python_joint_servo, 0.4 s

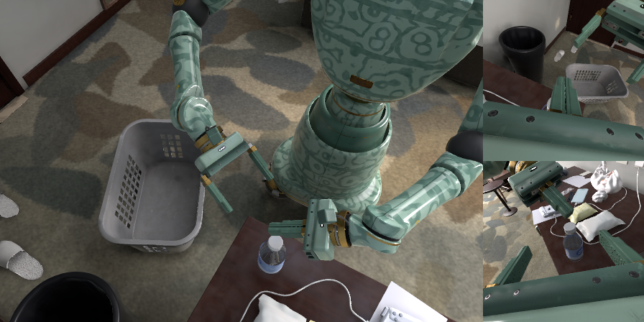R joints 57 44 -64 86 -72 41 -80, 575 -111 846, 31 85 -42, 94 -33 2, 110. L joints 50 9 -34 66 95 -66 135, 623 -22 837, 27 -85 -46, -96 -27 -6, 0. Torso joints 270. Camera 908 44 1551, -47 -25 -85, -48 88 1
right.servo_j([0.990, 0.768, -1.113, 1.505, -1.259, 0.716, -1.393])
right.gripper.move(0.110)
left.servo_j([0.874, 0.151, -0.592, 1.157, 1.663, -1.144, 2.355])
left.gripper.move(0.000)
torso.move(0.270)

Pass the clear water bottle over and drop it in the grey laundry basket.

right.servo_j([0.989, 0.769, -1.112, 1.507, -1.258, 0.715, -1.393])
left.servo_j([0.662, 0.249, -0.570, 1.344, 1.462, -0.946, 2.468])
left.gripper.move(0.086)
